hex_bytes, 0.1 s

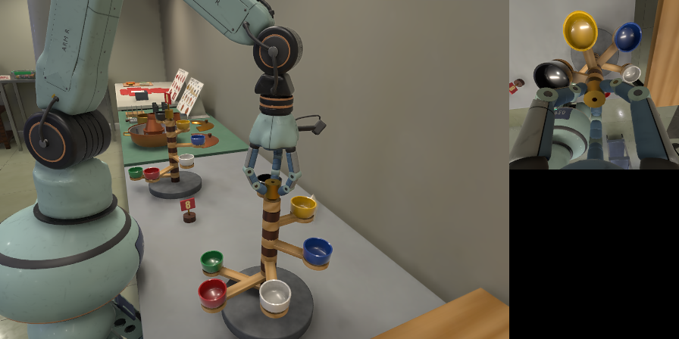R 41 269 534, 0 100 1, -24 1 -97, 25, tips 0 -20 146, 20 6 146, -15 13 145. Base. Camera 595, 1 40 92, 100 -2 0

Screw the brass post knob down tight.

800800800800800800ED78007BF8188657FE82B7EB85181F800800800
